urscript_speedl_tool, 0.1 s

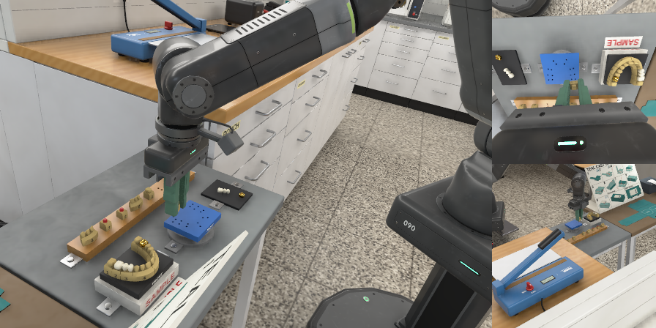R -66 359 473, 0 100 0, -38 0 -93, 15. Camera 429, 7 49 87, 99 -14 0

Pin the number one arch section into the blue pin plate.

speedl(in_tool([0.000, -0.003, 0.022, 0.00, 0.00, 0.00]), a=5)
rq_move(255)
